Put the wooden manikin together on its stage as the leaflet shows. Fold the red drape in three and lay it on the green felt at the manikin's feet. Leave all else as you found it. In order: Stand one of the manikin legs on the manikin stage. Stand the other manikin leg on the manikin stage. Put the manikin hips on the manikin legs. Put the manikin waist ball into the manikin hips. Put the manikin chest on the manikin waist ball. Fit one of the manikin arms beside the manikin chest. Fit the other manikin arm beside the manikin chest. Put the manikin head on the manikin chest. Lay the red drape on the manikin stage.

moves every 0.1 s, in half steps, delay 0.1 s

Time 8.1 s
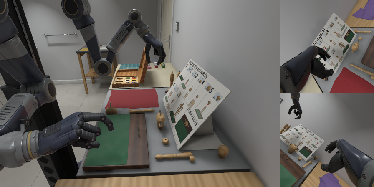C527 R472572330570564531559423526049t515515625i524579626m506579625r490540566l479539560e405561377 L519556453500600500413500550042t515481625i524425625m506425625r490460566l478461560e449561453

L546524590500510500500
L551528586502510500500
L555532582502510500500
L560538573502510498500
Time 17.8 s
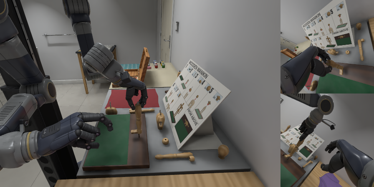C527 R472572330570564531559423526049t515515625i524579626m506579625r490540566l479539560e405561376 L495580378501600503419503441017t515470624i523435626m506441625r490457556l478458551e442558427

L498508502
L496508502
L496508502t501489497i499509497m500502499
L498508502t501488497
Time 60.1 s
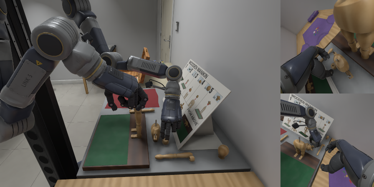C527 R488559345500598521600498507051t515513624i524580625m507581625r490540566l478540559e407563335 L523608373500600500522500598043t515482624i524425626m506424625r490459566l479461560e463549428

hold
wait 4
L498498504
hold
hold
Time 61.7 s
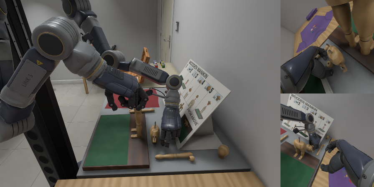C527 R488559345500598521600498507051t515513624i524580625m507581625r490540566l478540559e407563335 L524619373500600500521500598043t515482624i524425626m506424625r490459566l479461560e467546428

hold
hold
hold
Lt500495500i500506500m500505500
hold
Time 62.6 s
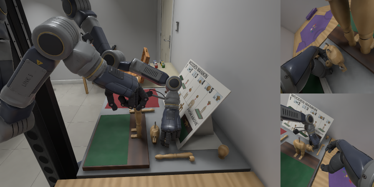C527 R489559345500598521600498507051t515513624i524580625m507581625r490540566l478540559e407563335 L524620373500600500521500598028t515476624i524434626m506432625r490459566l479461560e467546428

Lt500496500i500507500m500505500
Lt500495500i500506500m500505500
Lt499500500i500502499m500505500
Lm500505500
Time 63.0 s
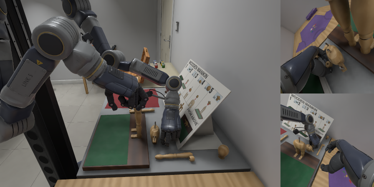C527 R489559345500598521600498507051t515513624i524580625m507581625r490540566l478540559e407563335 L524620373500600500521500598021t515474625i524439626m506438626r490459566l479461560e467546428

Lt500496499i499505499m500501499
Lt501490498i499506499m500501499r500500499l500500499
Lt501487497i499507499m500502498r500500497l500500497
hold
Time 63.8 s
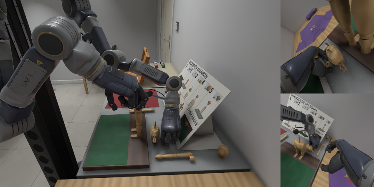C527 R489559345500598521600498507051t515513624i524580625m507581625r490540566l478540559e407563335 L524619373500600500521500598019t515473625i525440626m506438625r490460561l479460555e467546428

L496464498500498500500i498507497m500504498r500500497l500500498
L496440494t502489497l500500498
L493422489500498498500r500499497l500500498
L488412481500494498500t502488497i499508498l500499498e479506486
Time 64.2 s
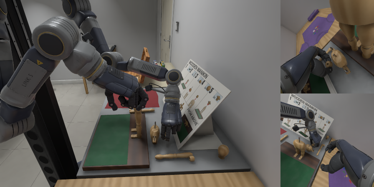C527 R489559345500598521600498507051t515513624i524580625m507581625r490540566l478540559e407563335 L523607371501600500520500598019t515473625i524439626m507439625r490459558l479460553e463549428

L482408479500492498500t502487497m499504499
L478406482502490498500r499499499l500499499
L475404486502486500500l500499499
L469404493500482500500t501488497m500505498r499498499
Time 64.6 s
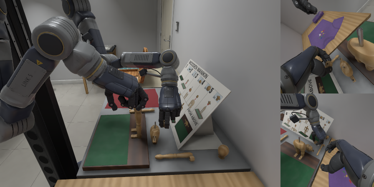C527 R488559345500598521600498507051t515513624i524580625m507581625r490540566l478540559e407563335 L519587367502600501512499599017t516471624i525440626m506438625r490458556l478458551e458551425

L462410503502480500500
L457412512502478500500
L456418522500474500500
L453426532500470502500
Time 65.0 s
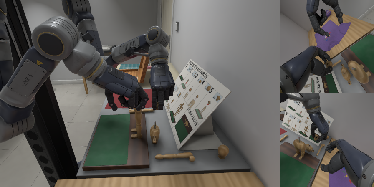C527 R488559345500598521600498507051t515513624i524580625m507581625r490540566l478540559e407563335 L511568369503600501494499600017t515471624i525441626m506438625r490457556l478458551e452553425

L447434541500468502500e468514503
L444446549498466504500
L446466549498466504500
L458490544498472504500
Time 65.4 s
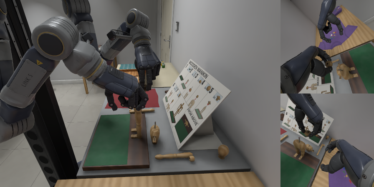C527 R488559345500598521600498507051t515513624i524580625m507581625r490540566l478540559e407563335 L499556378501600500469500595017t516471624i525441626m506438625r490457556l478458551e444557428

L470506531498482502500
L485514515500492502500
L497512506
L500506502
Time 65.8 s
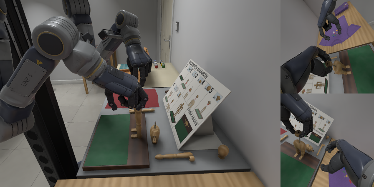C527 R489559345500598521600498507051t515513624i524580625m507581625r490540566l478540559e408563335 L495558382500600500461500592016t516471624i525442626m506438625r490457556l478458551e440560433

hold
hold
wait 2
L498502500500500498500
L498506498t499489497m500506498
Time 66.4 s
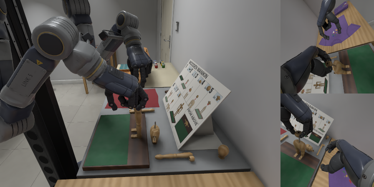C527 R488559345500598521600498507051t515513624i524580625m507581625r490540566l478540559e407563335 L495558382500600500461500592016t516471624i524443625m506438625r490457556l478458551e440560433

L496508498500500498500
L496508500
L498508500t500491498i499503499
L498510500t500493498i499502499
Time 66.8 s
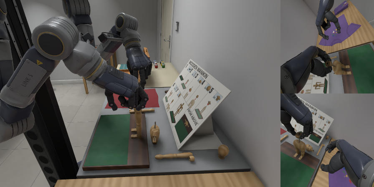C527 R489559345500598521600498507051t515513624i524580625m507581625r490540566l478540559e407563335 L495560381501600500461500592016t515471624i524443625m506437626r490457556l478458551e439561434

L498508502
L498506502m500506497
Lr500500501
L498500502
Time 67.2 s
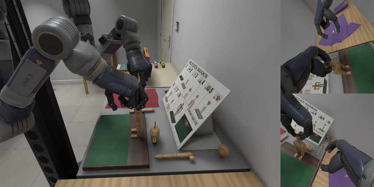C527 R489559345500598521600498507051t515513624i524580625m507581625r490540566l478540559e407563335 L495562381501600500461500592017t514472624i524442625m506438625r490457556l478458551e438561435

Lm501504498
hold
hold
L498508502
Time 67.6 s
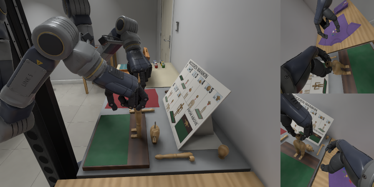C527 R489559345500598521600498507051t515513624i524580625m507581625r490540566l478540559e407563335 L495562381501600500461500592017t514472624i524441626m506438625r490457556l478458551e438561435

L498516502t501491498i498505499m500505498r500500499
L498520502
L498520502
L498520502t502490498m500506498
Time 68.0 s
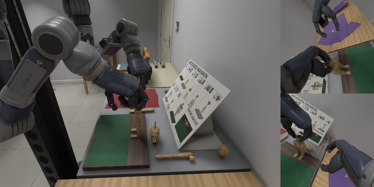C527 R489559345500598521600498507051t515513624i524580625m507581625r490540566l478540559e407563335 L495566381501600500461500592018t514472624i524441626m506437625r490457556l478458551e436562437

L498522502
L498520500i499505498
L496518500t501489497
L496510502t500491498i500503499
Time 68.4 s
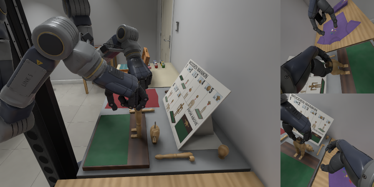C527 R489559345500598521600498507051t515513624i524580625m507581625r490540566l478540559e407563335 L495570381501600500461500592017t516472625i524442626m506438625r490457556l478458551e434563440

L498502502m500505498
Lt500490497
Lt500489497i499504499m500506498
Lt500487497
Lm499507498
hold
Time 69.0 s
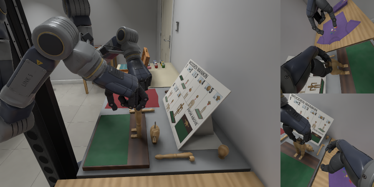C527 R489559345500598521600498507051t515513624i524580625m507581625r490540566l478540559e407563335 L495571381501600500461500592017t515472624i524442626m507437625r490457556l478458551e434563440

Lt500488497
Rt500497500i500504500m500503500 Lt500491498m500505498
Lt500497499i500501499m500502499
Lt500501500i500499500m500499500
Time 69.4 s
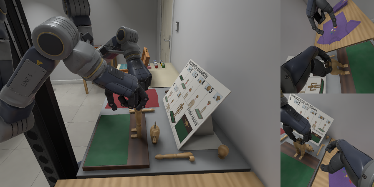C527 R488559345500598521600498507056t515512624i524583625m507583625r490540566l478540559e408563335 L495571381501600500461500592017t515472624i524442626m506437625r490457556l478458551e434563440

Lt500502500i500497500m500498500
Lt500503500i500496500m500496500
Lt500504500i500495500m500496500
Lt500510500i500485500m500489500r500502504l500502504
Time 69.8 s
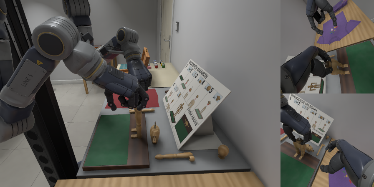C527 R489559345500598521600498507057t515511624i524583625m507583625r490540566l478540559e408563335 L495571381501600500461500592025t515475624i524438626m506434625r490457556l478458551e434563440

Lt500507500m500491500r500501504l500501503
Lr500502507l501502506
Lt500501500l500500503
Lr500500504l500500503
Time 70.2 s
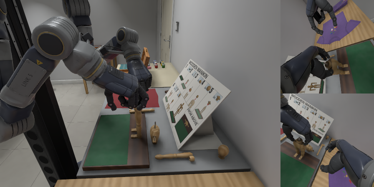C527 R489559345500598521600498507057t515511624i524583625m507583625r490540566l478540559e408563335 L495571381501600500461500592042t515482624i524425626m506425625r490459562l478460556e434563440

Lr500500502l500500502
R500500502 L498498502r500500502
R510498505502500500500 L498488502
R525498510506502501500 L498474502r500500502l501500501
R546508516510506505500 L500456502
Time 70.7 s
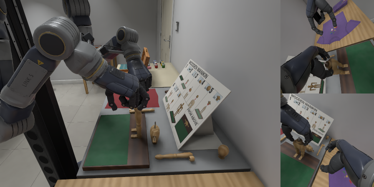C527 R490559346500597522600499507057t515511624i524583625m507583625r490540566l478540559e410562333 L495569381501600500461500592043t515482625i524424626m506425625r490459565l478460558e435563439

R560522525515508509500e535484463 L500438504496500498500
R563540533517508509500 L507428513488502495500l500501501
R559554537515508509500 L516426527479504492500
R550562544513508509500 L528434544473508490500
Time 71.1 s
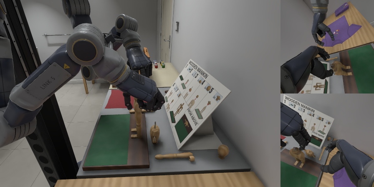C527 R503566352495594533600505502058t515511624i524584625m507583625r490540566l478540559e417560328 L496556383504600494462507592043t515482625i524424626m506425625r490459566l479461559e440561435

R540568545511508509500 L537446557467508489500e516498501
R532574545511506509500 L546464568463508487500e511500509
R526578544509506509500 L554484572463508487500
R520578542507504507500 L556506574463508489500
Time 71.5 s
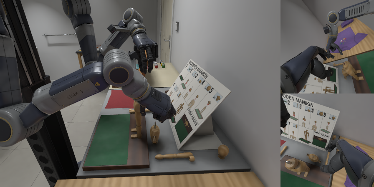C527 R512581362489590541599513498058t515511624i524584625m507583625r490540566l478540559e420560330 L506545394512594468470534589043t515482625i524424626m506425625r490459566l478461560e443561437

R511576537507504507500 L554526572463508491500
R504558528 L550544566463508491500
R502536518502502502500 L543558559463508489500
R499516508 L534568547465508489500
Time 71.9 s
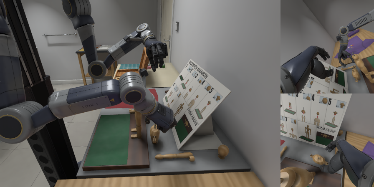C527 R514595369485588545598519496058t515511624i524584625m507583625r490540566l478540559e420561332 L518552408515581443479559578043t515482625i524424626m506425625r490459566l478461560e443562441

L525572534467508493500
L516558521475506494500
L507536511486502495500
L500516504
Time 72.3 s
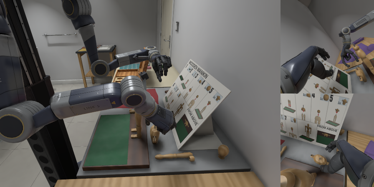C527 R514596369485588545598519496058t515511624i524584625m507583625r490540566l478540559e420561333 L523565415517565426486576563043t515482625i524424626m506425625r490459566l478461560e445561443

hold
hold
hold
hold
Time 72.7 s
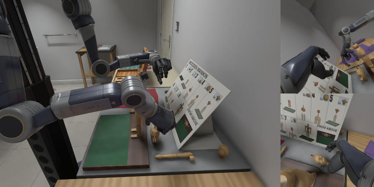C527 R514596369485588545598519496058t515511624i524584625m507583625r490540566l478540559e420561333 L523566415517564425486577563043t515482625i524424626m506425625r490459566l478461560e445561443

hold
hold
R498498498
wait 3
R498510504
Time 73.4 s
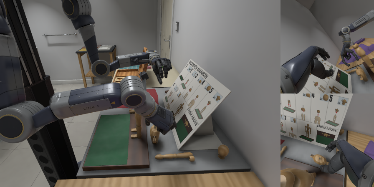C527 R514596369485588545598519496058t515511624i524584625m507583625r490540566l478540559e420561333 L523566415517564425486577563043t515482625i524424626m506425625r490459566l478461560e445561443

R497522508
R493532515500498500500
R492538519
R492540519
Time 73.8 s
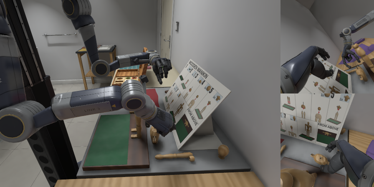C527 R514602371485588545598519497058t515511624i524584625m507583625r490540566l478540559e419561334 L523566415517564425486577563043t515482625i524424626m506425625r490459566l478461560e445561443

R494536519
R493528517
R493520511
R496510504
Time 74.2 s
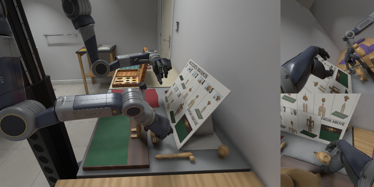C527 R513609375485588545598519497058t515511624i524584625m507583625r490540566l478540559e418562336 L523566415517564425486577563043t515482625i524424626m506425625r490459566l478461560e445561443

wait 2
R498498500
Rt500505500i500495500m500496500
Rt500506500
Ri500495500m500495500
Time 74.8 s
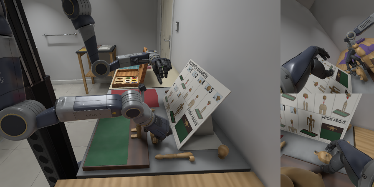C527 R512610375485588545598519497054t515513624i524581625m507582625r490540566l478540559e418562336 L523566415517564425486577563043t515482625i524424626m506425625r490459566l478461560e445561443

Rt500504500i500495500m500495500
Rt500504500i500495500
Rm500496500
Rt500504500i500496500m500496500
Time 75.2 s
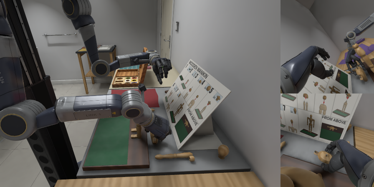C527 R512610375485588545598519497042t515518624i524575625m507576625r490540566l478540559e418562336 L523566415517564425486577563043t515482625i524424626m506425625r490459566l478461560e445561443

Rt500504500i500496500m500496500
Rt500504500i500496500m500496500
Rt500502500i499500500m500499500
Rt500507498i500498499m500498499r500500499l501500499
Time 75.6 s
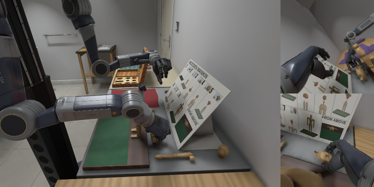C527 R513610375485588545598519497038t515520625i524572625m507573625r490540566l478540559e418562336 L523566415517564425486577563043t515482625i524424626m506425625r490459566l478461560e445561443

Rt501513497i499495499m499495498r500500497l501500497
Rt501514497i500494499m499494498
Ri499493499m500493498r500500497
R498496500i499492499r500500497l500500498
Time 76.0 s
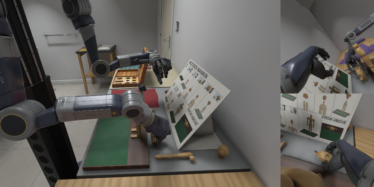C527 R512610375485588545598519497036t515522624i524573625m506573625r490540563l479540557e418562336 L523566415517564425486577563043t515482625i524424626m506425625r490459566l478461560e445561443

R498486500l500500498
R498472500r500500497l501501498e507496487
R502450500502500500500t501513498r500500497l501501498
R508428499504500498500
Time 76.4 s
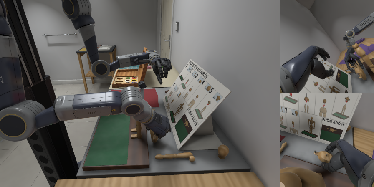C527 R513604375485588545598519497035t515522624i523572625m507573625r490540560l479540554e418562334 L523566415517564425486577563043t515482625i524424626m506425625r490459566l478461560e445561443

R514412501504500496500r500501497l500500498
R518402502503500494500
R518398504505500492500
R515400507507498491500r499501499l500501499
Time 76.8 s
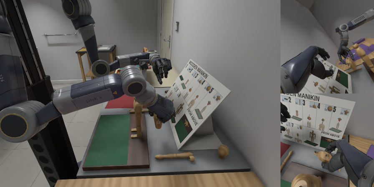C527 R517583376489587548599514497035t515522624i523572625m507573625r491541557l479540552e424559331 L523566415517564425486577563043t515482625i524424626m506425625r490459566l478461560e445561443

R509400507507496493500
R503398510506496496500e542474472
R493400513504496496500r500502499e540472473
R481404514502492496500
